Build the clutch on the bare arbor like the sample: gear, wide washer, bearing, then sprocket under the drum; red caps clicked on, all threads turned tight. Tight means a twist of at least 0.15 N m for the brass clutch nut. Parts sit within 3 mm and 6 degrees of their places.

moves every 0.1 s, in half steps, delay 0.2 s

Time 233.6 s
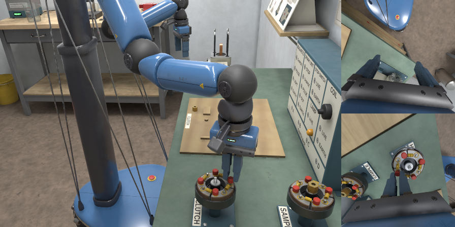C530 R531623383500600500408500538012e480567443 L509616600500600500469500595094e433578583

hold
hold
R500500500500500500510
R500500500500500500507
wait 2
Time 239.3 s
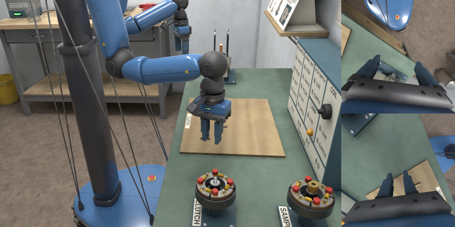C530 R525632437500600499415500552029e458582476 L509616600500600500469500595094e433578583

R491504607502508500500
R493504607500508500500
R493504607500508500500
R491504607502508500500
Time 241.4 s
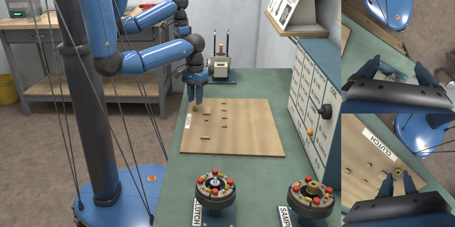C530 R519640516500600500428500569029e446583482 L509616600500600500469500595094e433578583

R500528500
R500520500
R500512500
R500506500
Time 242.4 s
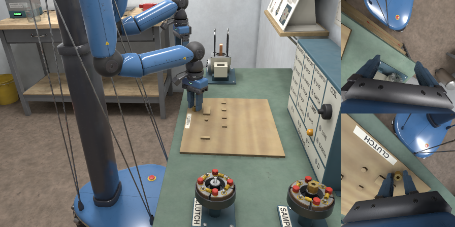C530 R519647516500600500429500571029e447583482 L509616600500600500469500595094e433578583

hold
hold
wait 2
R500486498
R500468498
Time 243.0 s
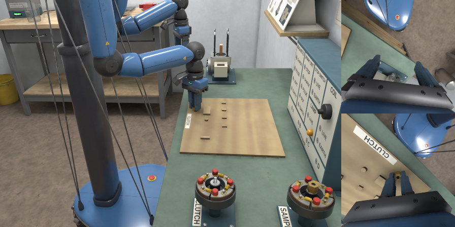C530 R519647516500600500429500571018e447583482 L509616600500600500469500595094e433578583

R500450490
R500440474
R501456441
R502482413500498500500
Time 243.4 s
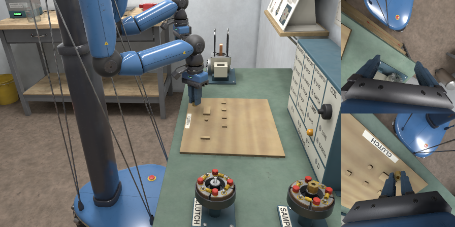C530 R519639514500600500429500571018e446583482 L509616600500600500469500595094e433578583

R502496398
R503498394498498500500
R503500394
R501500394498498500500
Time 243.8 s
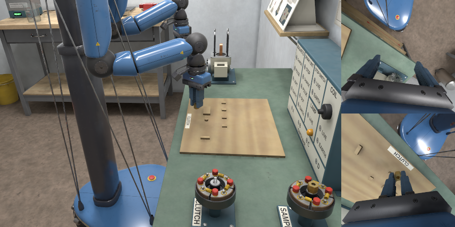C530 R519635495500600501428499570018e441583481 L509616600500600500469500595094e433578583

R501500394
R503500396498498498500
R503500394498496498500
R503498394
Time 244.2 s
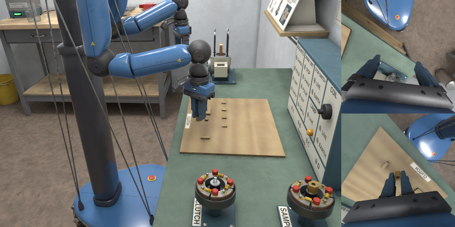C530 R520634472500600501428499569018e441583483 L509616600500600500469500595094e433578583

R503496394498498500500
R503494394
R503486396498498500500
R502478398
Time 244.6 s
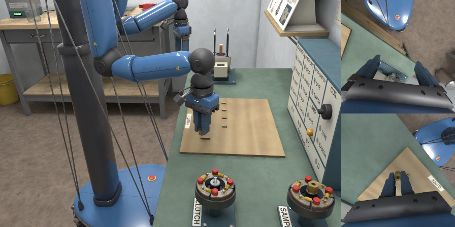C530 R520634449500600501426500568018e447583482 L509616600500600500469500595094e433578583

R502466400498498500500
R503456404
R503452408498498500500
R503450408
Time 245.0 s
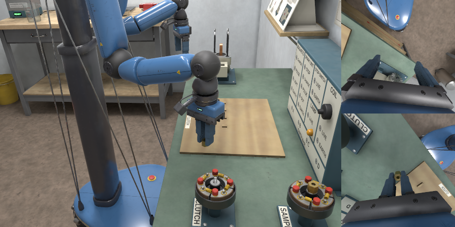C530 R521628427500600501425500567018e456582475 L509616600500600500469500595094e433578583

R503452406500498502500
R503460406
R503476404498498500500
R501490407
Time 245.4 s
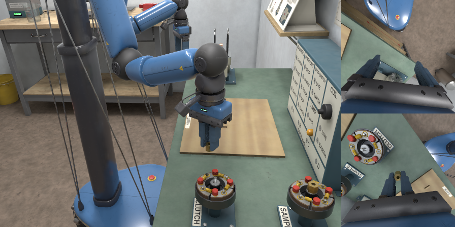C530 R521617406500600501424499565018e466579463 L509616600500600500469500595094e433578583

R501500419
R502504435
R501504455
R500502474500498500500
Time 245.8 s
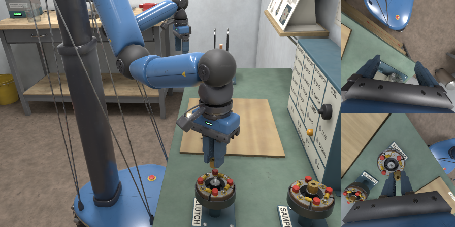C530 R522616387500600500424499565018e473573450 L509616599500600500469500595094e433578583

R500500488
hold
hold
hold
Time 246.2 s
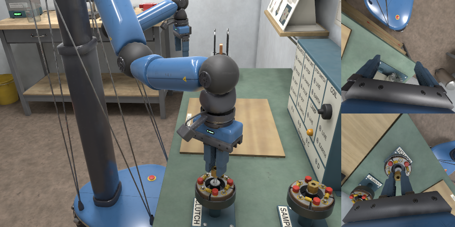C530 R522616382500600500423499564018e475570445 L509616600500600500469500595094e433578583

hold
R500508500
R500514500
R500516500
R500514500
R498512502
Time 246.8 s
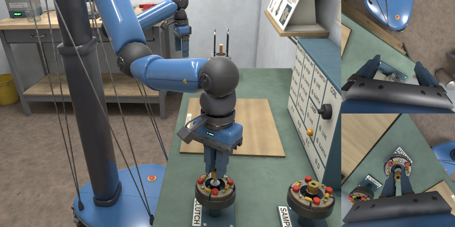C530 R522618382499600500423499564018e475570445 L509616600500600500469500595094e433578583

R498512500
R500508500
R500502500
hold
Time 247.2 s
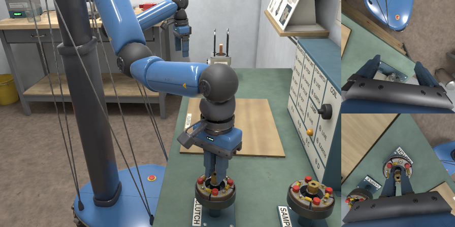C530 R522621382500600500423499564018e474570445 L509616600500600500469500595094e433578583

hold
R500502500500544500500
R500502500500588500500
R500502500500602500500
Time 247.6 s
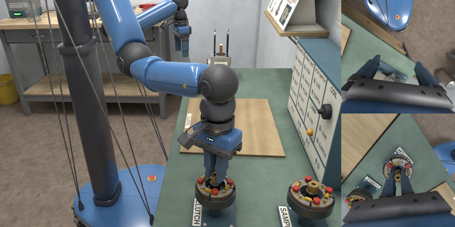C530 R522621382500600500426499568018e475570445 L509616600500600500469500595094e433578583

R500502500500604500500
R498502500500604500500
R498502500500604500500
R498502500500604500500
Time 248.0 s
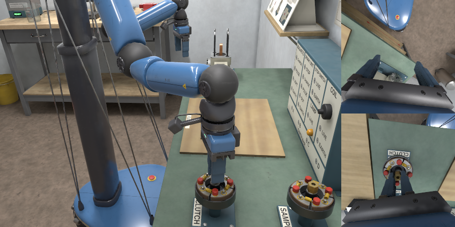C530 R522621382500600500494500600018e474570445 L509616600500600500469500595094e433578583

R498502502500604500500
R498502502500604502500
R498502502500604502500
R500502502500604500500
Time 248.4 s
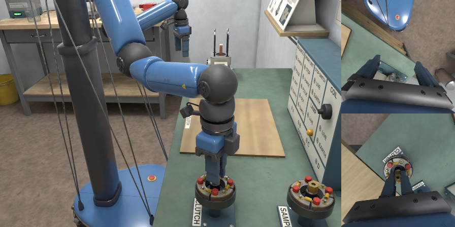C530 R522621382500600500567500574018e474570445 L509616600500600500469500595094e433578583

R500502502500604500500
R500502502500604502500
R500502502500604502500
R500502502500604500500
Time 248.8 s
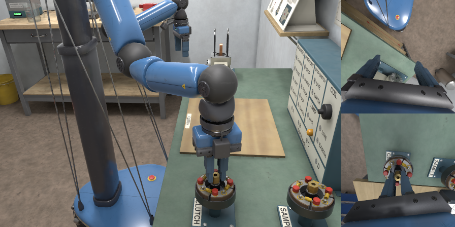C530 R522621381500600500600500505018e474570445 L509616600500600500469500595094e433578583

R500502502500604500500
R500502502500602500500
R502502502500604500500
R502502502500604500500
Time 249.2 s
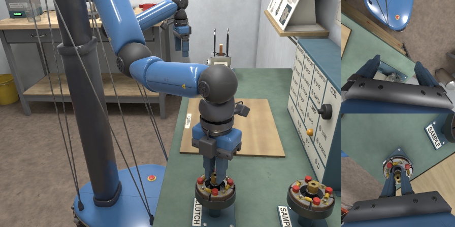C530 R522621382500600500574500433018e474570445 L509616600500600500469500595094e433578583

R502502502500604500500
R502502502500604500500
R502502502500602500500
R502502502500602500500
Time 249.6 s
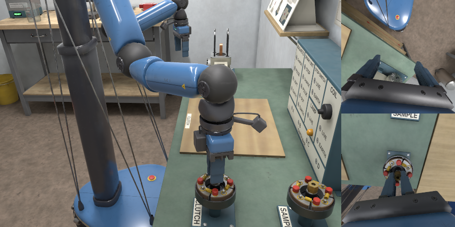C530 R522621382500600500504500400018e474571445 L509616600500600500469500595094e433578583

R502502502500596500500
R502502500500560500500
R502502500500522500500
hold
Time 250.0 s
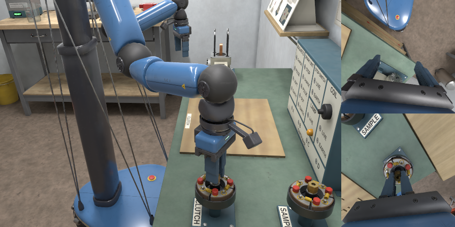C530 R522621382500600500438500422018e474571445 L509616600500600500469500595094e433578583

hold
R500500500
hold
hold
hold
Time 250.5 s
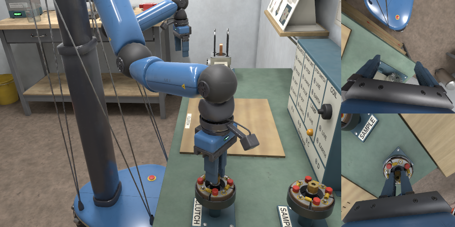C530 R522621382500600500434500425018e474571446 L509616600500600500469500595094e433578583

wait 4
R500500500500500500510
R500500500500500500509
hold
hold
hold
R500500500500472500500
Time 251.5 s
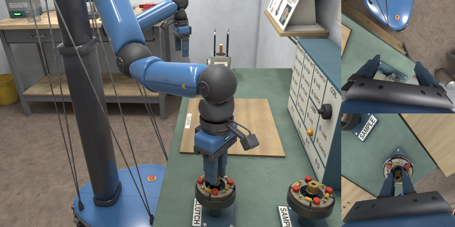C530 R522621382500600500434500425028e474571446 L509616600500600500469500595094e433578583

R502500500500428500500
R502500500500402500500
R500500500500396500500
R500500500500396500500
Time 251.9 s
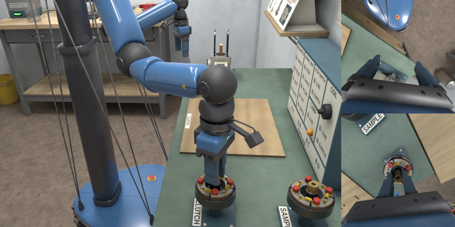C530 R522622382500600500456500410027e474571445 L509616600500600500469500595094e433578583

R500500500500396500500
R500500500500396500500
R500500500500396500500
R498500500500394500500
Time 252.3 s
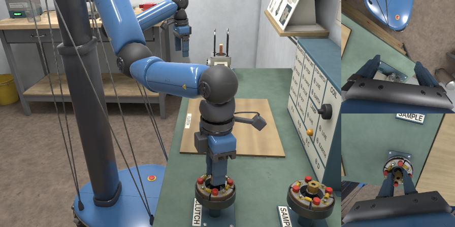C530 R522622382500600500534500406027e474571445 L509616600500600500469500595094e433578583

R498500500500394500500
R500498500500396500500
R500498500500396500500
R500500500500394500500
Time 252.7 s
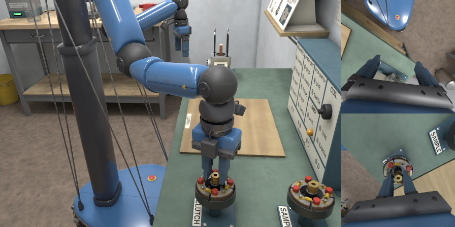C530 R522622382500600500591500459027e474571446 L509616600500600500469500595094e433578583

R500500500500394500500
R500500500500396502500
R500498500500396502500
R500498502502394500500
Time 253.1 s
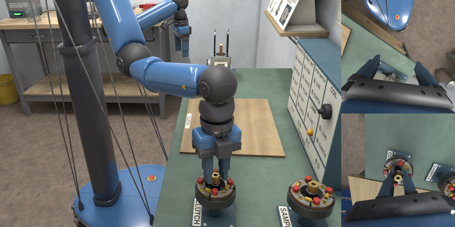C530 R522622382500600500593500537027e474571446 L509616600500600500469500595094e433578583

R500500500502394500500
R500500500500396500500
R500500500500396500500
R500500500500394500500
